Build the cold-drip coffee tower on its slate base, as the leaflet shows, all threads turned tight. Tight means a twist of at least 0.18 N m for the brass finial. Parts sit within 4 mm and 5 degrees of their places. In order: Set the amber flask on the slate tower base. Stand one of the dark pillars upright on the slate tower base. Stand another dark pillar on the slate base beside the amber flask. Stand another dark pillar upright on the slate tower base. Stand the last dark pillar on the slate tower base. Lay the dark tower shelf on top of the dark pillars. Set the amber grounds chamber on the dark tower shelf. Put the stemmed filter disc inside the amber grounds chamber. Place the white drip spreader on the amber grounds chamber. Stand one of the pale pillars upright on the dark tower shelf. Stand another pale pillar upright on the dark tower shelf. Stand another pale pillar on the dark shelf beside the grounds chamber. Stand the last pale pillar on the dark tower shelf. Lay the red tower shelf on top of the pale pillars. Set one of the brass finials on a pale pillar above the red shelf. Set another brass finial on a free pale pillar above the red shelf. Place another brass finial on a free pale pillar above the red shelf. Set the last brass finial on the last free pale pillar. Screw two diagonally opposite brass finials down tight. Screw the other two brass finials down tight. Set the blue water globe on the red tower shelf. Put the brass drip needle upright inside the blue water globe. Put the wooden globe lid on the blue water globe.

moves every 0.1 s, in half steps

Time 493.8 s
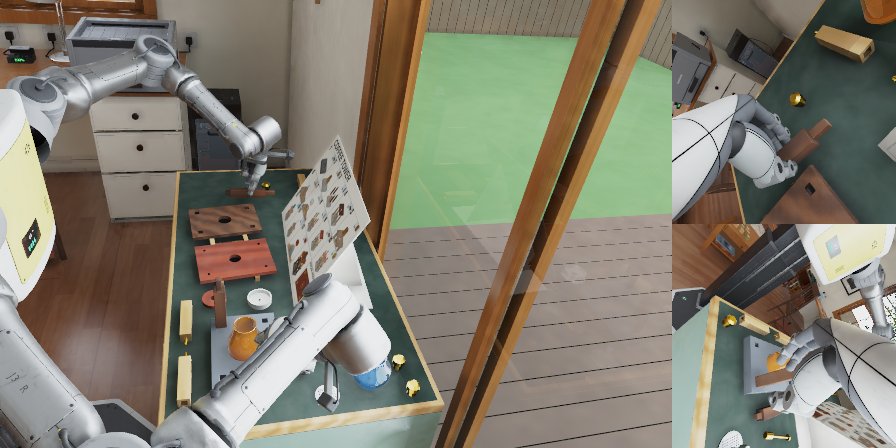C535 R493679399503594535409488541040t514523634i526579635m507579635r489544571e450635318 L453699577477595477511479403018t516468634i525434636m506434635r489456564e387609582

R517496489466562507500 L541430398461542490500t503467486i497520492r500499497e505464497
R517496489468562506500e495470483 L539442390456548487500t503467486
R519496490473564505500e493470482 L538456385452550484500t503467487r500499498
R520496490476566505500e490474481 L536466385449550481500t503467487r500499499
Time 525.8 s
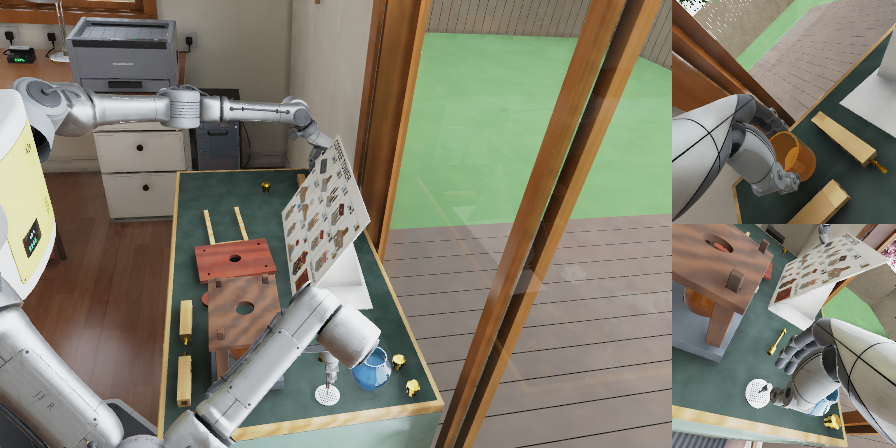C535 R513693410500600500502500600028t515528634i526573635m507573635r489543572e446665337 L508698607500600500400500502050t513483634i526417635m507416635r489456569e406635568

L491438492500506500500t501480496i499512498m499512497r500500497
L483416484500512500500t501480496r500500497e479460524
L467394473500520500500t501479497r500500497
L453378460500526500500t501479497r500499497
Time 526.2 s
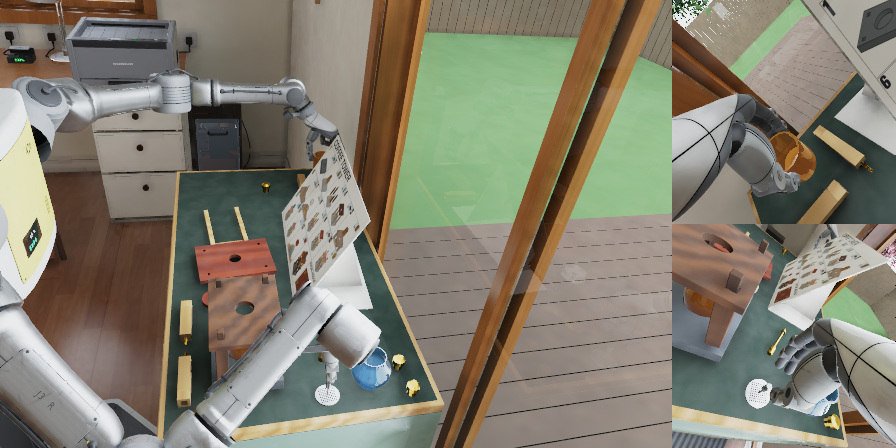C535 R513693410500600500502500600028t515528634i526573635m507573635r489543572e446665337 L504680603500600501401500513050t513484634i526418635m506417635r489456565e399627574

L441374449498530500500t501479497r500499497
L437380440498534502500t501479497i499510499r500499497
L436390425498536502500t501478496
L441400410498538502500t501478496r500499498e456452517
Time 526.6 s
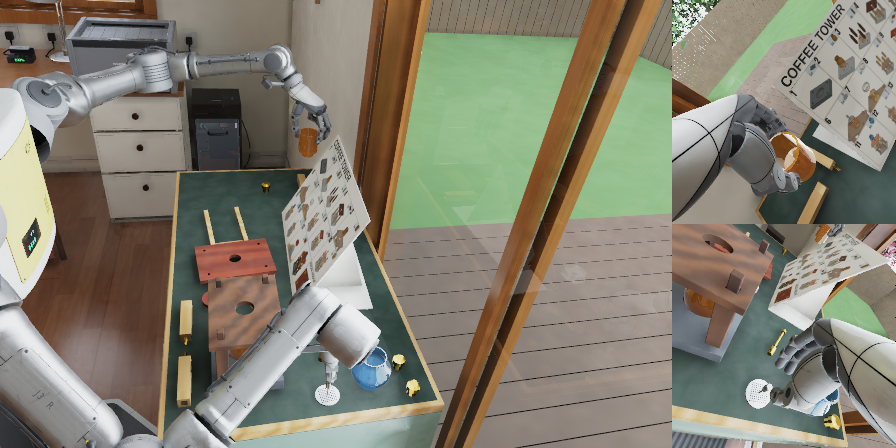C535 R513693410500600500502500600028t515528634i526573635m507573635r489543572e446665337 L492657590500600501407500535050t513484634i526418636m506417635r489455561e385616582

L447414393498542502500t501479496e469456512
L454428378498544502500t501479496r500498499
L462446368498544502500t501479496
L469452363498544502500t501479496
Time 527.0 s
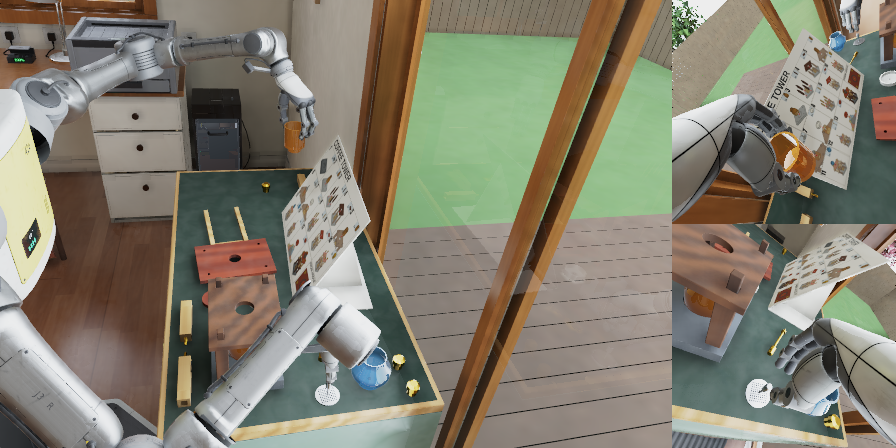C535 R513693410500600500502500600028t515528634i526573635m507573635r489543572e446665337 L483643565500600501421499562050t513484634i526418636m506417635r489453560e379609584

L474464358498544502500t501479496
L479472355498546502500t501479497i499511498m501511498
L483480354498546502500t501479497
L486484352498546502500t501479496e564508478
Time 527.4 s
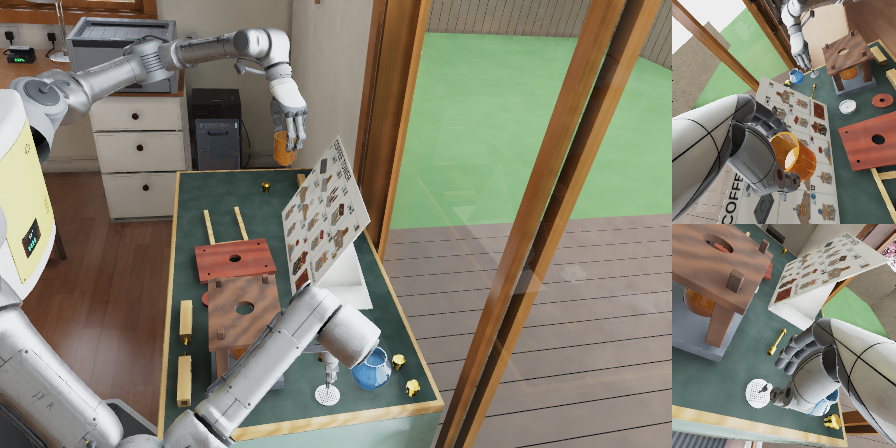C535 R513693410500600500502500600028t515528634i526573635m507573635r489543572e446665337 L479638536500600501445499584050t513484634i526418635m507417636r489453560e385610582

L486488352498544502500t501478496
L486490352498542502500t501478496i498510498
L486494352498542500500t501478496
L486498352498540500500t501478496
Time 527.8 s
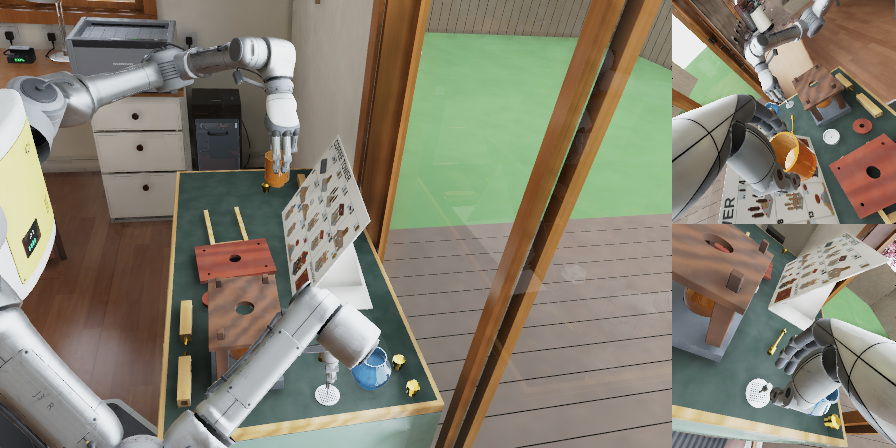C535 R513693410500600500502500600028t515528634i526573635m507573635r489543572e446665337 L477637506500600501473499596050t513484634i525418635m507417636r489453560e400612576

L486502352498538500500t501478496
L483506354498534502500t501478496
L483512356498532502500t501478496
L482516358498528500500t501478496e580514427
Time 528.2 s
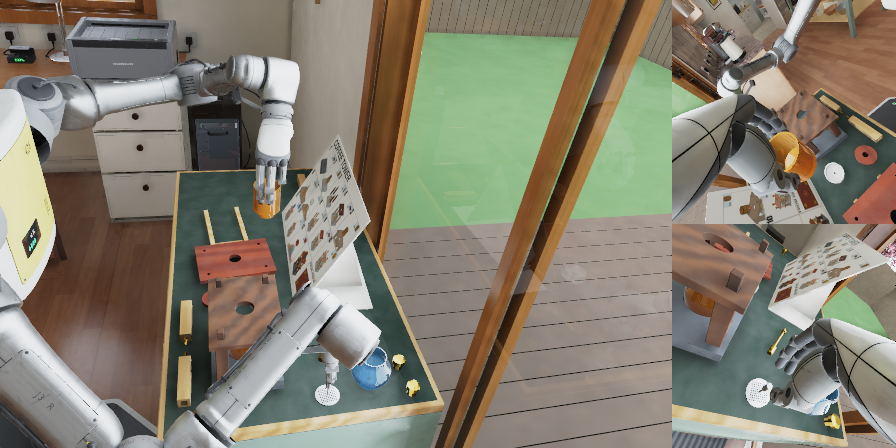C535 R513693410500600500502500600028t515528634i526573635m507573635r489543572e446665337 L474639476499600501497499600050t513484634i525418635m507417636r489453560e418616563

L482524359498522500500t501478496
L480532361498514500500t501478496
L479540365t501478496
L480548371498502498500t501478496
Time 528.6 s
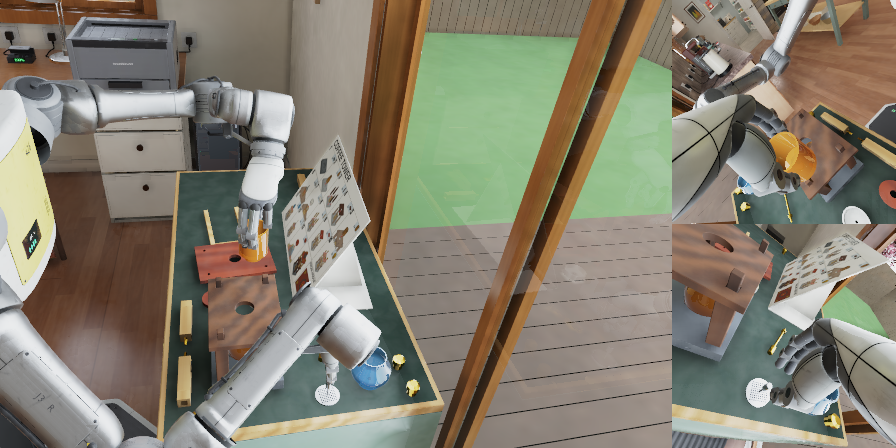C535 R513693409500600500502500600028t515528634i526573635m507573635r489543572e446666337 L470647447499600501506499600050t513484634i525418635m507417636r489453560e433620547

L483556392t501478496
L486560418t501478496
L491556453t501478496
L496546481t501478496
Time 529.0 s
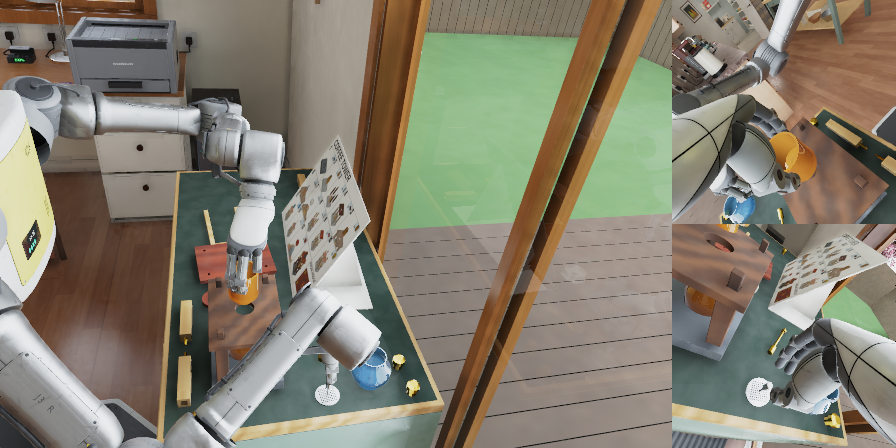C535 R513693409500600500502500600028t515528634i526573635m507573635r489543572e446666337 L468659432500600501506499600050t513484634i525418635m507417636r489453560e439627535

L496526497t501478496
L498508502t501478496m499511497
Lt501478496
Lt501478496
Lt501478496
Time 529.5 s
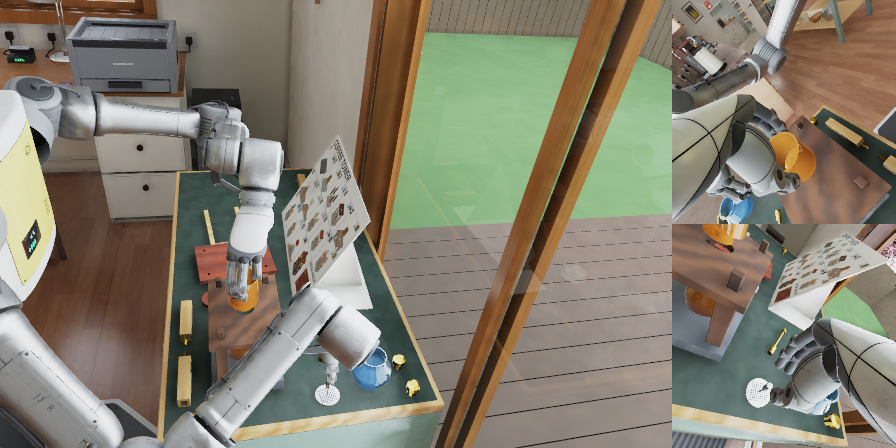C535 R513693409500600500502500600028t515528634i526573635m507573635r489543572e446666337 L468661432500600500506500600050t513484634i525418635m507417636r489453560e438630534

L498498502t501478496
L497500504t501478496
L497500505t501478496
Lt501478496
L497498504t501478496
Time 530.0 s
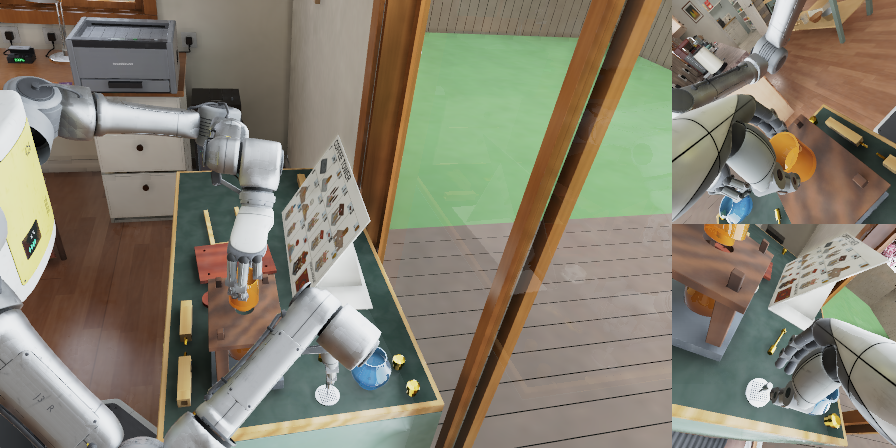C535 R513693409500600500502500600028t515528634i526573635m507573635r489543572e446666337 L468662432500600500506500600050t513484634i525418635m507417636r489453560e438630535

Lt501478496
Lt501478496
L498498502t501478496
L498502502t501478496
L498506502t501478496
L498510500t501478496
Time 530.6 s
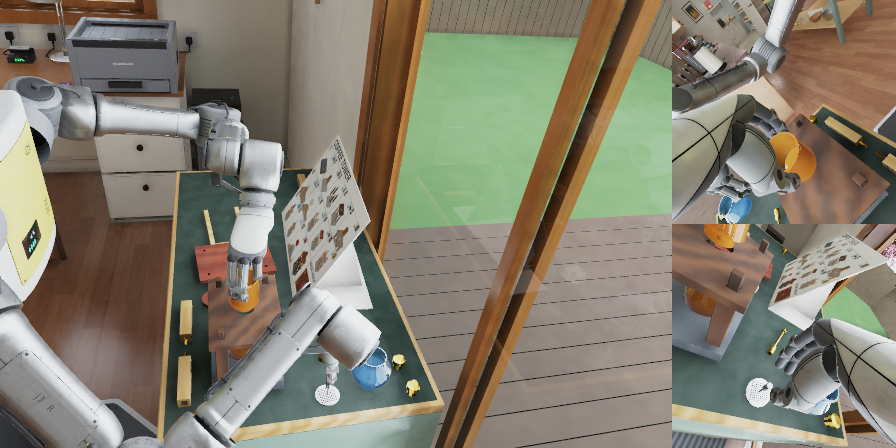C535 R513693409500600500502500600028t515528634i526573635m507573635r489543572e446666337 L468663432500600500506500600050t513484634i525418635m507417636r489453560e438631535

L498510500t501478496
L498510502t500478496
L498508502t500478496
L498510502t500478496
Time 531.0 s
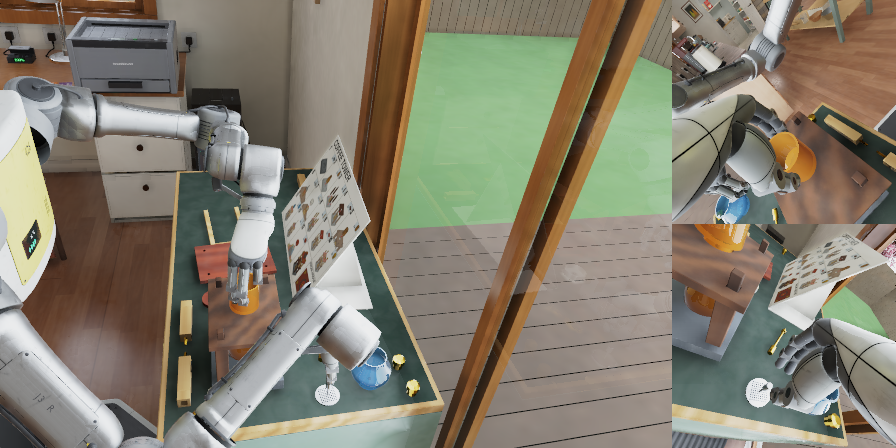C535 R513693409500600500502500600028t515528634i526573635m507573635r489543572e446666337 L469665432500600500506500600050t513484634i525418635m507417636r489453560e437632535

L498510502t500478496
L497510504t500478496
L498508502t500478496
L498504502t500478496
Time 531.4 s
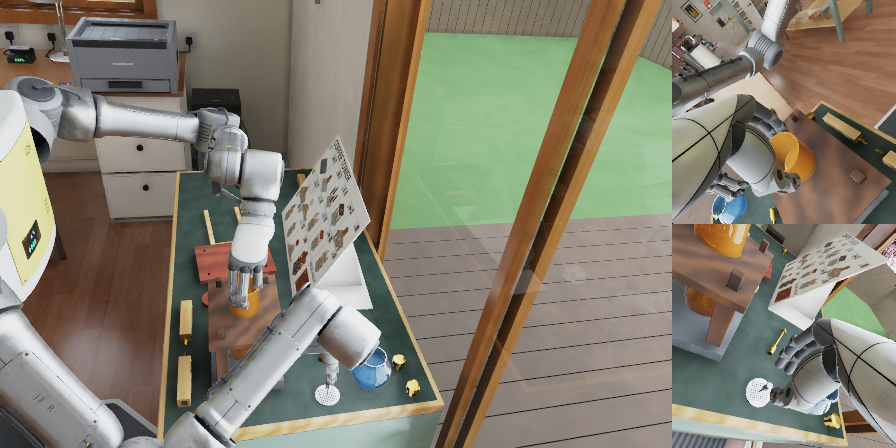C535 R513693409500600500502500600028t515528634i526573635m507573635r489543572e446666337 L469667432500600500506500600050t513484634i525418635m507417635r489453560e437634535

Lt500478496
Lt500478496
Lt500478496
L498498502t500478496
Lt500478496
Lt500478496
Lt500478496
R498498502t500502500i500499500m500499500 Lt500483497i499508499m500508498
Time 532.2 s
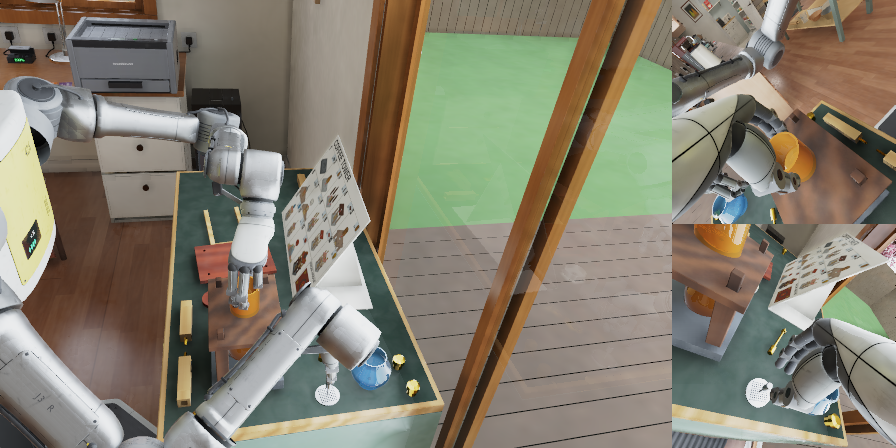C535 R513693409500600500502500600028t515528634i526573635m507573635r489543572e446666337 L469667432500600500506500600050t513484634i525418635m507417635r489453560e437634535

R498512500t501505500i500496500m500496500 L498500502t500493499i500503499m500503499
R498530500t501505500 L498502502t500501500i500499500m500499500
R498538500t501505500i500495500m500496500
R498536500t501504500i500495500m500496500 Li500499500m500499500
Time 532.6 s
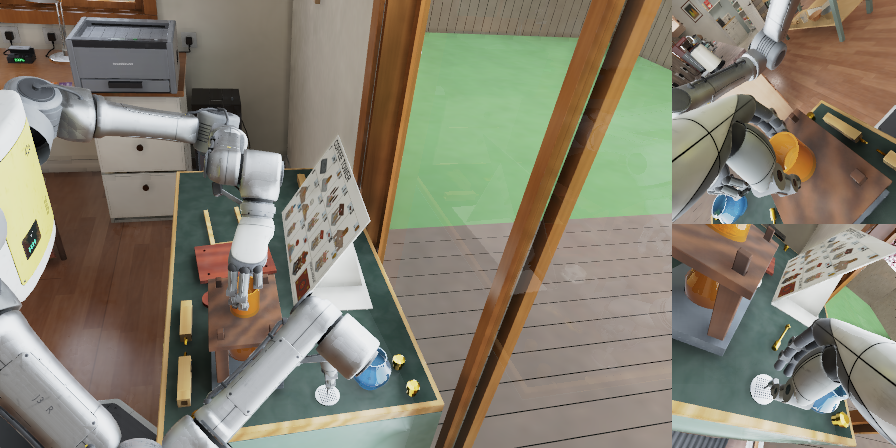C535 R513700409500600500502500600017t516534634i526567635m507568635r489543572e445668337 L469668432500600500506500600054t513486634i525416635m506416635r489453560e437634535

R498526500t501504500i500495500m500496500 Lt500501500i500499500m500499500
R498516500500500500500t501504500i500495500m500496500 L496496501t500502500i500497500m500497500
R498506500t501504500i500495500m500496500 L496476501t499506500i500494500m500493500r500501503
Rt501504500i500495500m500496500 L499450504t499507500i500491500m500491500r500501505
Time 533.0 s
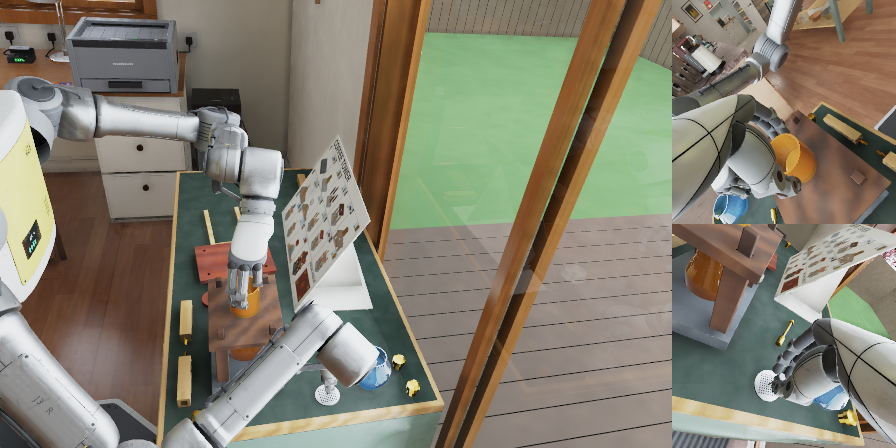C535 R513703409500600500502500600007t517539634i526561636m507563635r489543572e444669337 L469665432500600500506500600063t512490634i525412635m507411635r489454562e437633535

Rt501504500i500495500m500495500 L510430522500490500500t499507500i500491500m500491500r500501506
Rt500499500i500500499m500495500 L521426547500478500500t499503500m500495500r500501506
Rt500501499i499498499m499500500 L535460579500462500500r500501505
Rt501507498i499496499m499499499r500500499 L548504606500452500500r500502504
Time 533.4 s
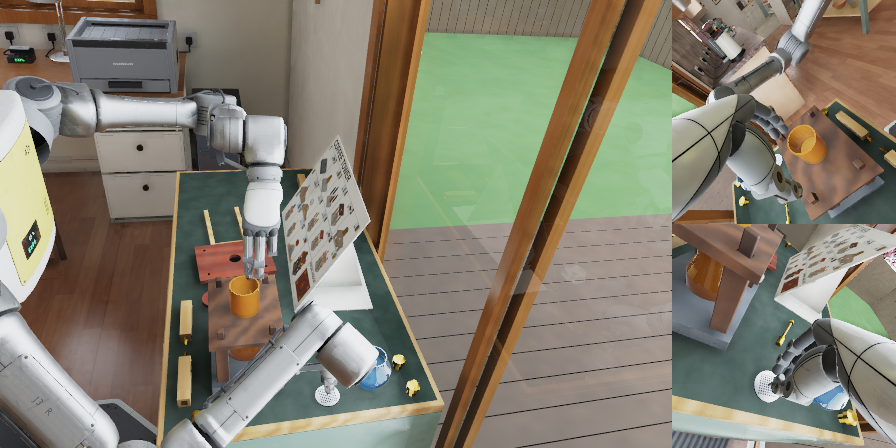C535 R513703409500600500502500600005t517538634i526560635m507560635r489543572e444669337 L474654444500600500486500599074t511494634i525404635m507404635r489455569e435625542

Rt501513496i499494499m500498498r500500497 L551540617500442500500
Rt501512496m500496498 L546560616500438500500
R498488502t501510497i499494498r500500497 L528582600500436500500r500500501
R496474501t500509497r500500497 L509602586500436498500
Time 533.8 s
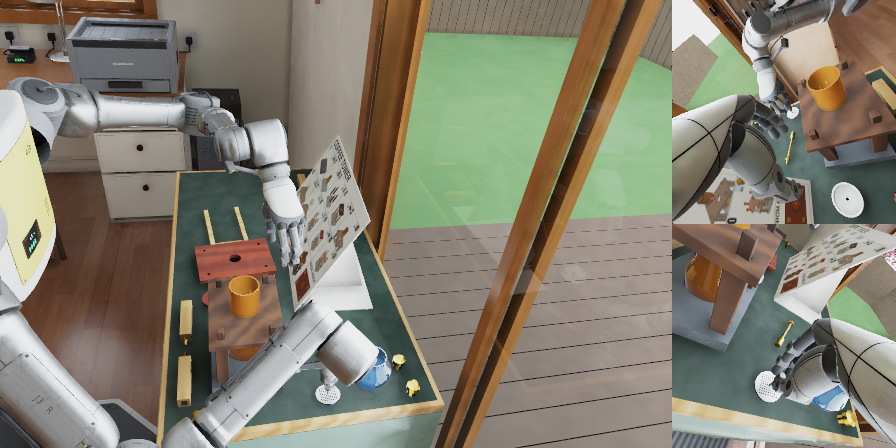C535 R513702409500600500502500600002t517541634i526559636m507560635r489543568e444669337 L483668466499600500445500583074t511494634i525404635m507404635r489456571e421633556

R496452499500498500500t500509497r500500497 L480614559500438498500
R496432499500494500500t500509497r500500497 L454618535502442498500
R495404503500488500500t500509497r500501497 L442606515502454498500
R489382506500484500500t500509497r500501497 L444588503500468498500
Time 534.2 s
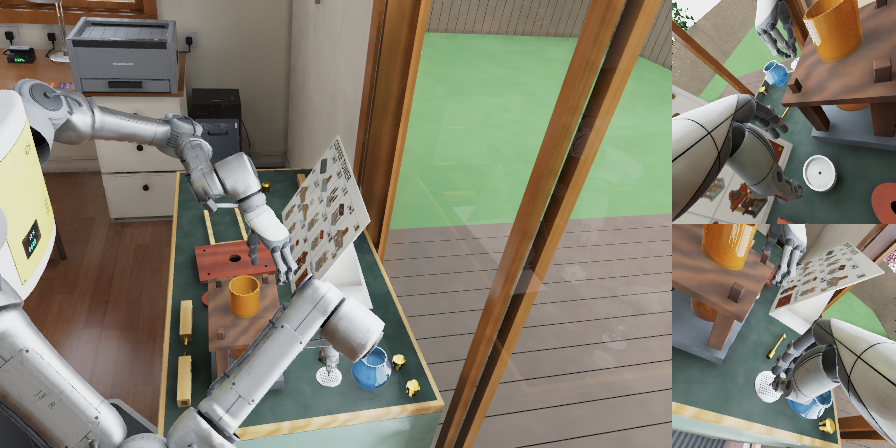C535 R512686410500600500496500600002t517541634i526559636m507560635r489544564e448663336 L475691473500600500418500557074t511494634i525404635m507404635r489456571e406652561

R482366509500480500500t500510497i498493497m500495498r500501497 L462566498500480500500
R473364513500478502500t500512496i498492497m500494497 L480550496
R457370522500476502500t500513496r500501498 L494528499
R441378531500474502500t500513495e536438512
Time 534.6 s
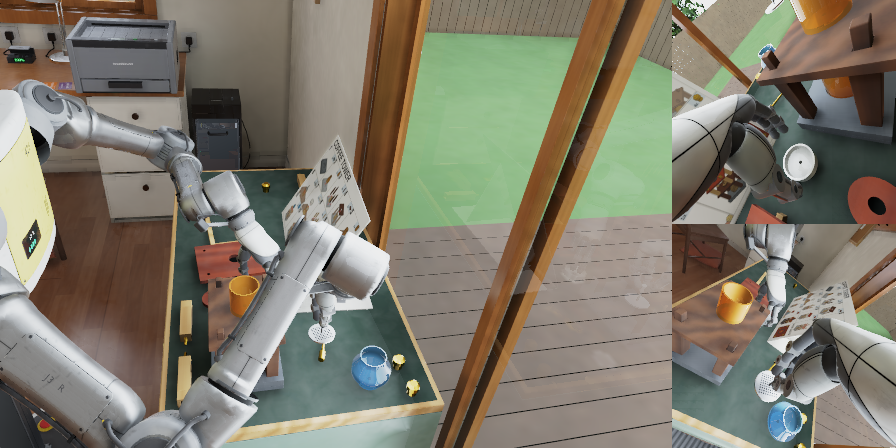C535 R506659413501600500480500598001t517542634i527559636m507560635r489545561e456650337 L471700473500600500415500552074t511494634i525404635m507404635r489456571e400661559

R418398542500474502500t500513495r500502499e528442504
R400422551500474502500t500513496e521456506 L496498499
R386452556500476502500t500512496
R381474561502478502500t500512496
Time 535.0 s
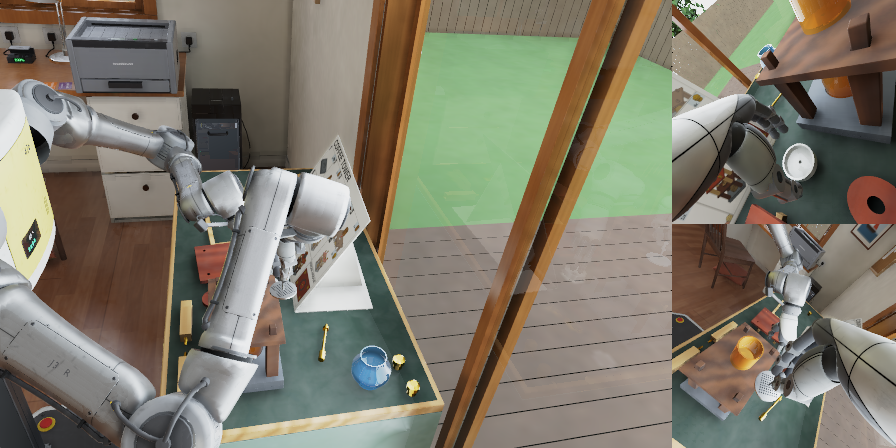C535 R485645423501600499463501593001t517542634i527559636m507560635r489547560e461641338 L471700473500600500415500552074t511494634i525404635m507404635r489456571e400661559

R393496555502482502500t500512496
R411512545502488502500t500512496
R441526529502492502500t500512496
R469532514t500512496
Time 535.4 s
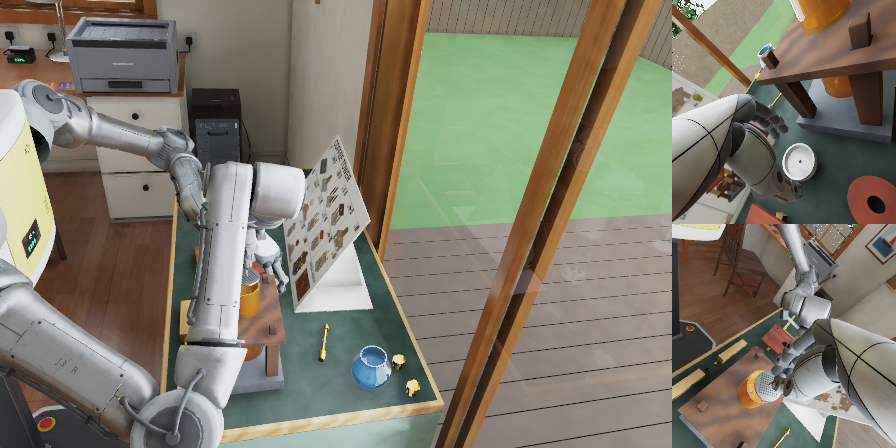C535 R470648431501600500456501590001t517542634i527559636m507560635r489547560e461645342 L471700473500600500415500552074t511494634i525404635m507404635r489456571e400661559

R489524504502498502500t500510497i498493498m499495498
Rt500508498i498494498m500496499
Rt500508497m500496498
Rt500509497i498495498
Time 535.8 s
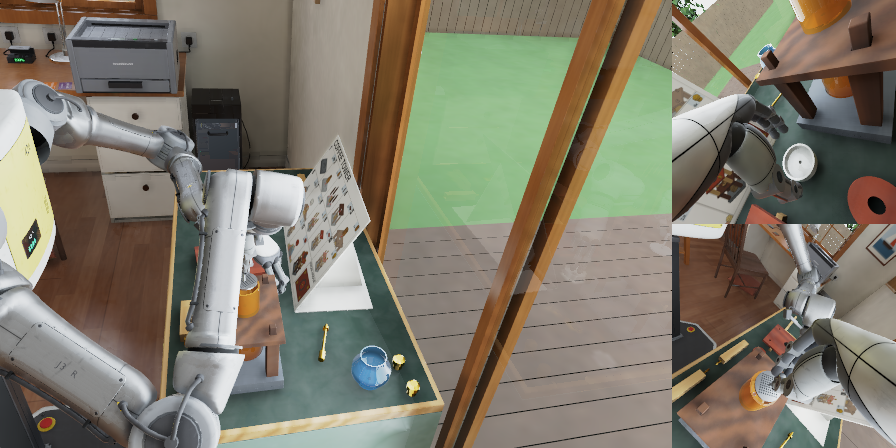C535 R469651432500600500455500589002t517541634i526558636m507560635r489547560e460647342 L471700473500600500415500552074t511494634i525404635m507404635r489456571e400661559

Rt500509497
Rt500509497
R498500498t499509497 L498498498
Rt499509497
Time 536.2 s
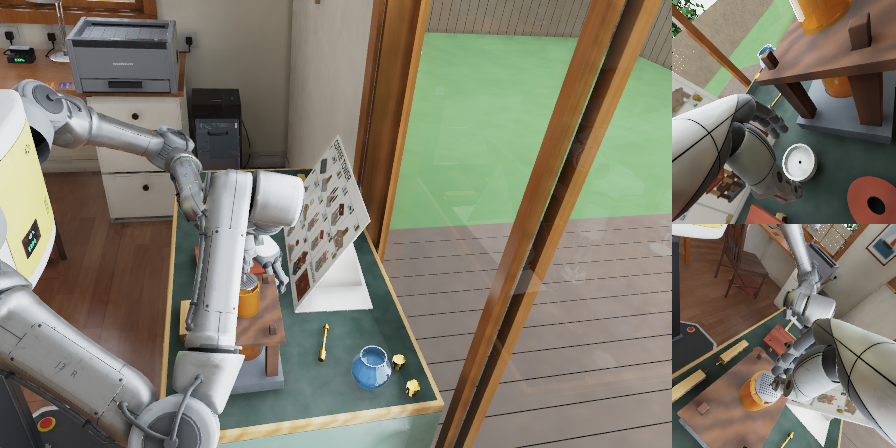C535 R469651432500600500455500589002t517541634i526559636m507560635r489547560e460647342 L471700473500600500415500552074t511494634i525404635m507404635r489456571e400661559

Rt499509497
Rt499509497
Rt499509497
Rt499509497
R498500500t499509497
R498504498502500502500t499509497
R498510498505500505500t499509497
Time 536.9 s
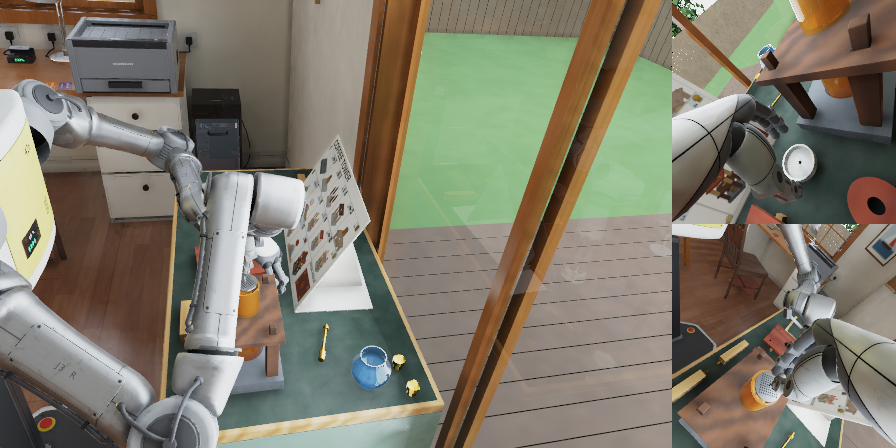C535 R469652431498600501455499589002t517541634i526559636m507560635r489547560e460648342 L471700473500600500415500552074t511494634i525404635m507404635r489456571e400661559

R498510498t499509497
R498510500t499509497
R498510502t499509497
R498510502t499509497
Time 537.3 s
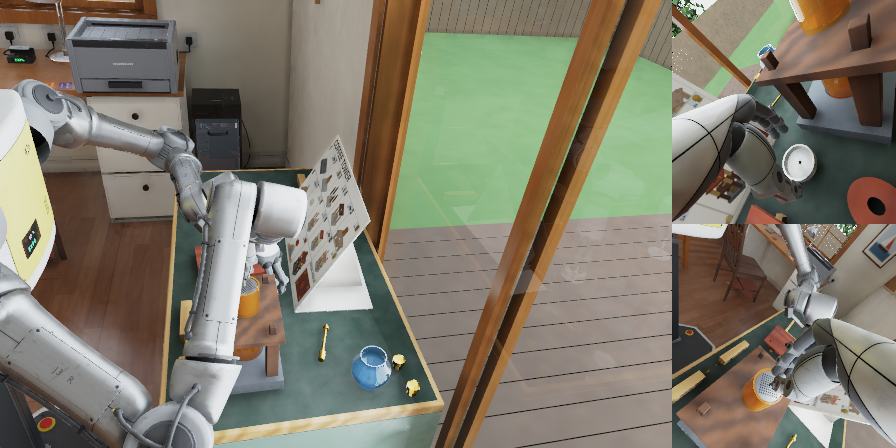C535 R469654431497600502455497589002t517541634i526559636m507560635r489547560e458650341 L471700473500600500415500552074t511494634i525404635m507404635r489456571e400661559

R498510500t499509497
R498510500t499508497
R498510500t499508497
R498510500t499509498
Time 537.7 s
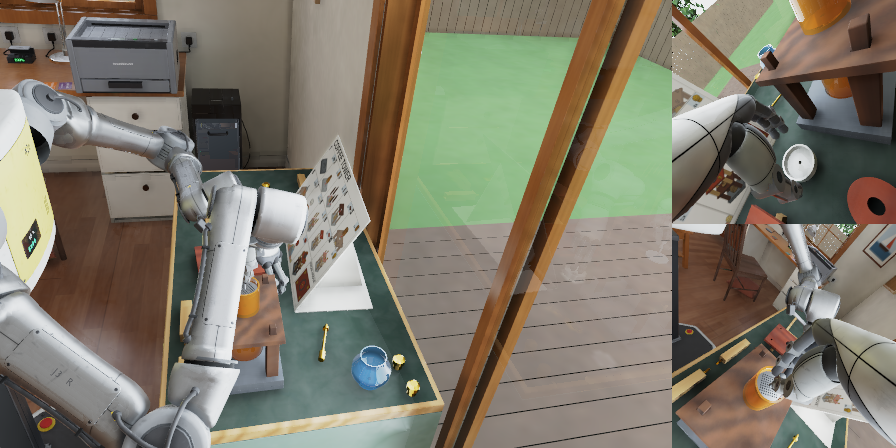C535 R469657431497600502455497589002t517541634i526558636m507560635r489547560e457652341 L471700473500600500415500552074t511494634i525404635m507404635r489456571e400661559

R498510500t499509498
R498510500t499509498m500497499
R498510500t498509497
R498510500t498509497
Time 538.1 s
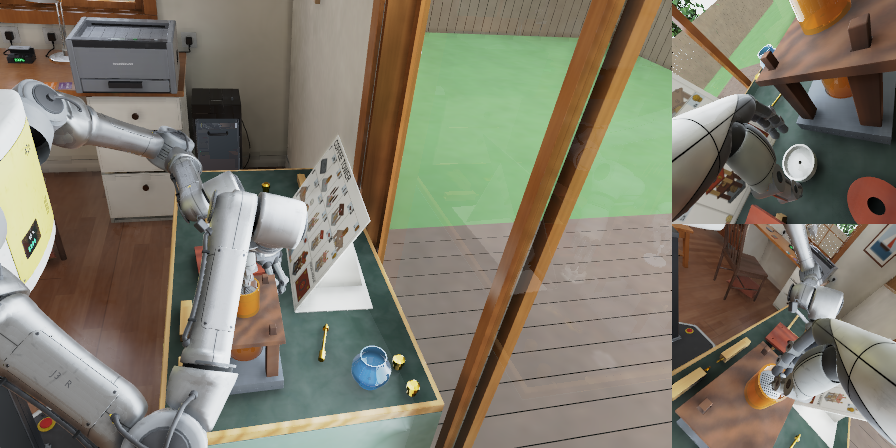C535 R469659431497600502455497589002t517541634i526559636m507560635r489547560e457653340 L471700473500600500415500552074t511494634i525404635m507404635r489456571e400661559

R498510500t498508497m500496498
R498510500t498508497
R498510500t498509497
R496510499t498509497
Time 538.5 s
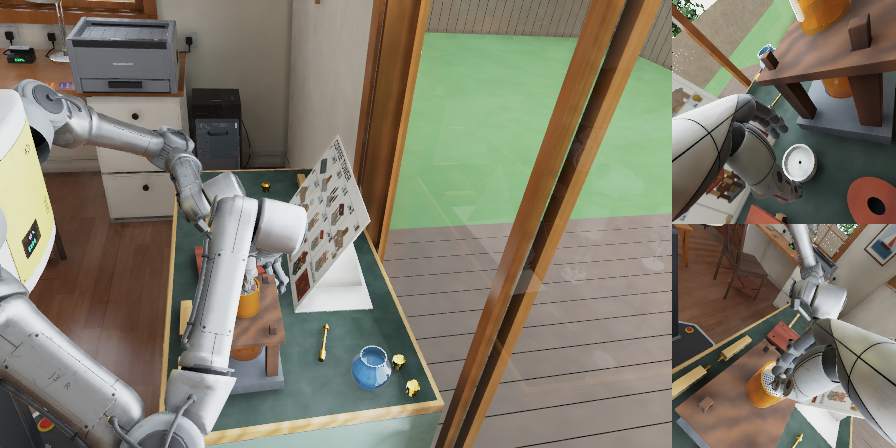C535 R469662431497600502455497589002t517541634i526559636m507560635r489547560e456654340 L471700473500600500415500552074t511494634i525404635m507404635r489456571e400661559

R496510499t498509497
R498510500t498509497
R498508500t498509497
R498504500t498509497
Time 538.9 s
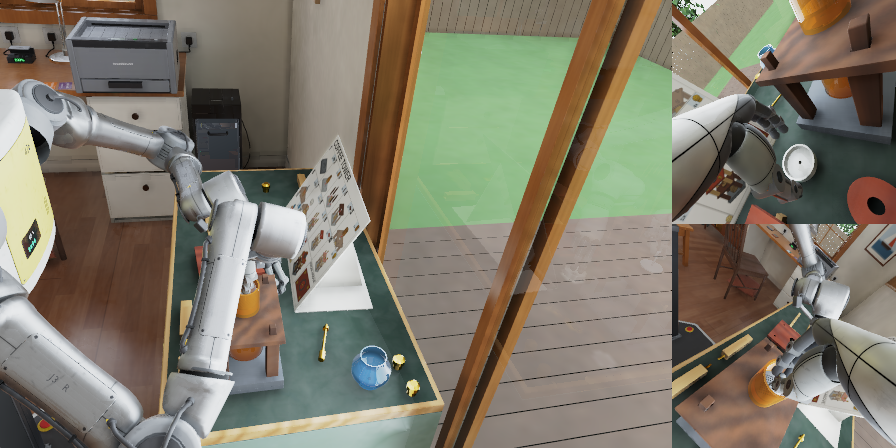C535 R469663432497600503455497589002t517541634i526559636m507560635r489547560e455656340 L471700473500600500415500552074t511494634i525404635m507404635r489456571e400661559

Rt498510497i498494497 L498498500500498500500
Rt498511496i498493497m499495498
Rt498513496i498492497
R498498500500500500500t498513495
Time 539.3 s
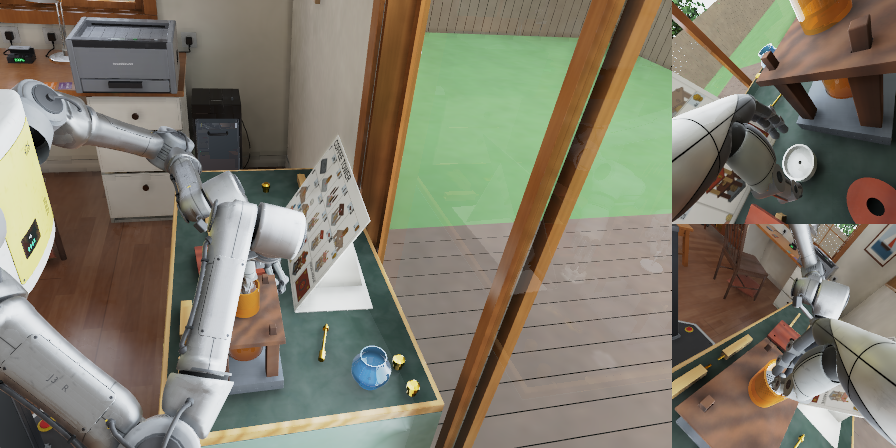C535 R469663431497600503455496589001t517542634i526559635m506560635r489547560e455656340 L471700473500600500414500551074t511494634i525404635m507404635r489456571e400661559

Rt498512495m500495497
Rt498512496
Rt498512496
Rt498511496i498493497m500495498 Li500501500m500501500
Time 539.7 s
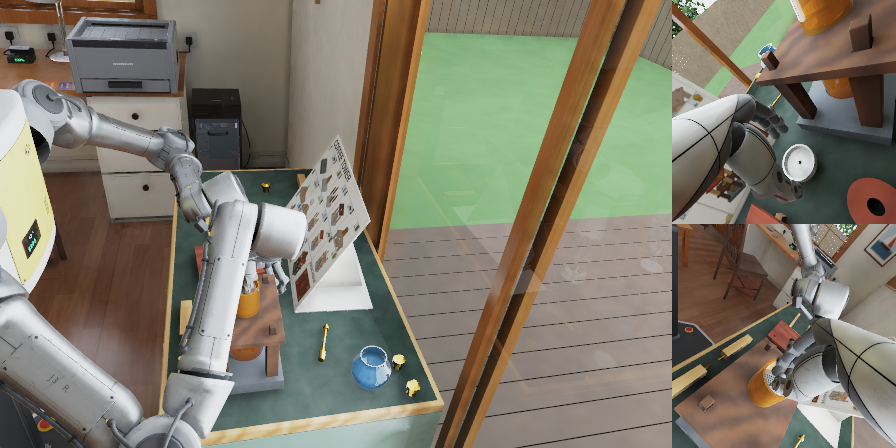C535 R469663432497600503455496589001t517541634i526558635m507560634r489547560e455656340 L471700473500600500414500551074t511494634i525404635m507404635r489456571e400661559

R498500500t499505498i499497499m500498499 L498512500t501496500i500505500m500504500
R498502500t500500499i500501500m499500500 L498530500t501495500i500506500m500505500
Rt500499500m500501500 L498540500i500505500m500505500
R498502498498500500500i500501500 L498538500t501496500i500505500m500505500
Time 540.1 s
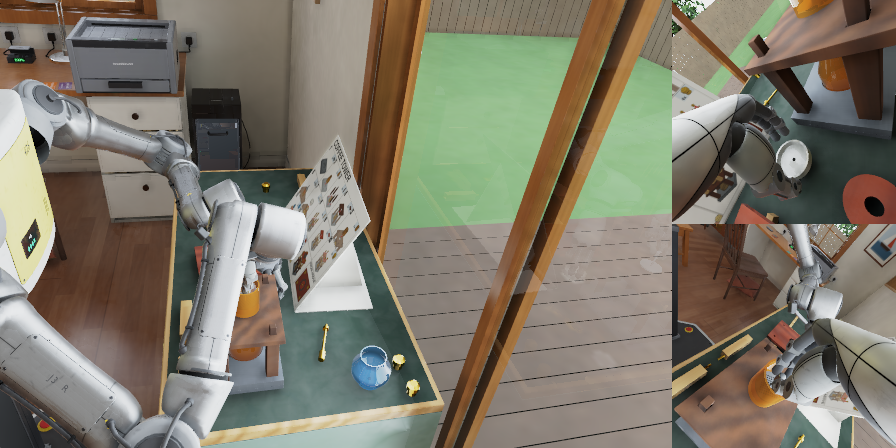C535 R469664431497600503455496589004t517540634i526560636m506560634r489547560e455656340 L471706473500600500414500551064t512490634i525410635m507410635r489456571e399664558

R498498498i500501500m500502500 L500528500t501496500i500505500m500505500
R498492500t500499500i500502500m500503500 L498520500t501496500i500505500m500505500
R498478502500500500500t499494500i500507500m500507501r500499502 Lt501496500i500505500m500505500
R498460500i499508499m501508500r500498505 L498502500t501496500i500505500m500505500
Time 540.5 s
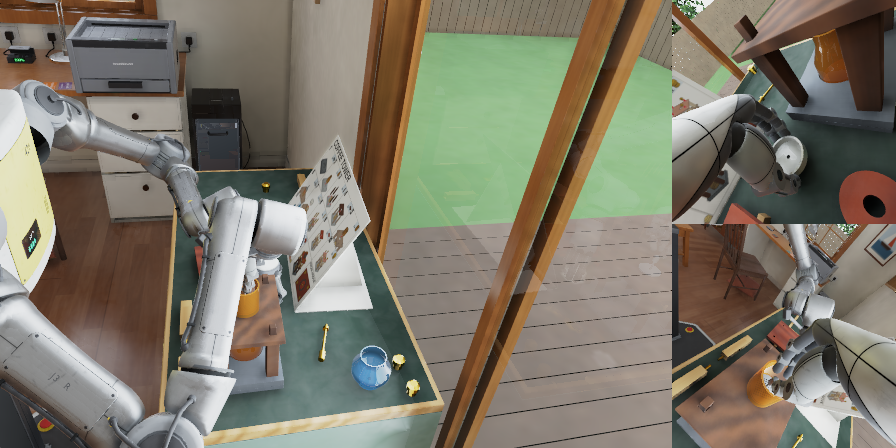C535 R469661431497600502455497589013t516536634i526565636m506566635r489546561e455655340 L471710473500600500414500551054t513486634i525416635m506415636r489456571e397666557

R509444494500508500500i499505499m500504500r500499506 Lt500501500i500501500m500501500
R528438485500520500500i500502500r500499506 Lt500494500i500501500m500502499r500500499
R550456474498536500500m500499501r500499505 Lt501487499i500504500m500505499r500500497
R569486463498554500500r500498504 Lt501481498i499507499m500508498
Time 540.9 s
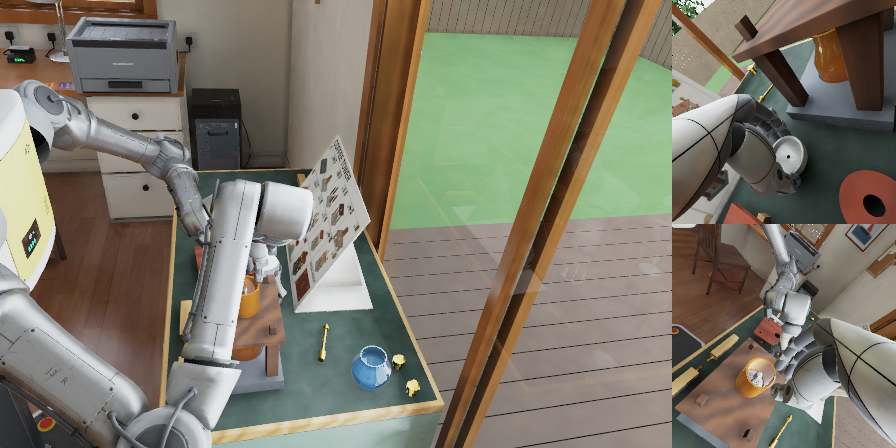C535 R477651428498600502473498596018t516534634i526568635m507568635r489544569e458648338 L471710473500600500414500551052t513484634i526417636m506416635r489456569e397666557

R576506459498564500500i500499500r500499503 L498490498t501483498i499508499r500500497
R574514458498566498500e476512467 L498478498t501482497i499510498m500510497r500500497
R571514462496568497500e479514475 L503460507500504498500t501482497r500500497
R569516463496566497500 L509444518500512498500t501482497m500510498r500500497
